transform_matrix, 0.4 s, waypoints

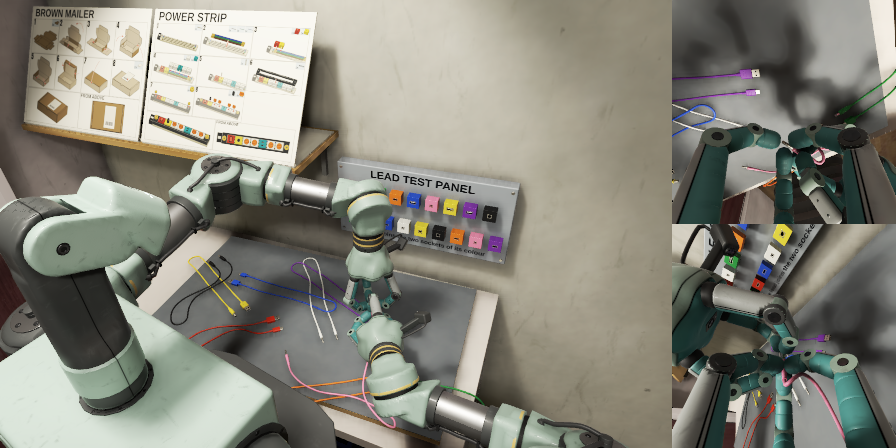R 501 -2 127, 74 63 -23, -17 -15 -97, 2, tips 0 -9 133, 7 5 133, -9 5 132. L 517 9 121, -7 -6 -100, 21 -98 4, 11, tips 0 14 132, 11 -6 131, -12 -7 132. Base. Camera -73 -357 799, 66 50 -56, 57 -82 -6
right matrix: 0.652 -0.172 0.738 0.501 -0.758 -0.153 0.634 -0.002 0.004 -0.973 -0.230 0.127; gripper: 0.002; thumb: 0.000 -0.009 0.133; index: 0.007 0.005 0.133; middle: -0.009 0.005 0.132
left matrix: 0.974 0.215 -0.067 0.517 0.211 -0.976 -0.057 0.009 -0.077 0.041 -0.996 0.121; gripper: 0.011; thumb: 0.000 0.014 0.132; index: 0.011 -0.006 0.131; middle: -0.012 -0.007 0.132
base: 0.000 0.000 0.000

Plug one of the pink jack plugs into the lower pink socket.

right matrix: 0.652 -0.171 0.739 0.501 -0.758 -0.153 0.634 -0.003 0.005 -0.973 -0.229 0.127; gripper: 0.000; thumb: 0.000 0.003 0.124; index: -0.008 -0.005 0.120; middle: 0.005 -0.003 0.120
left matrix: 0.974 0.215 -0.067 0.519 0.211 -0.976 -0.057 0.012 -0.078 0.041 -0.996 0.125; gripper: 0.018; thumb: 0.000 0.017 0.132; index: 0.015 -0.009 0.133; middle: -0.015 -0.009 0.132
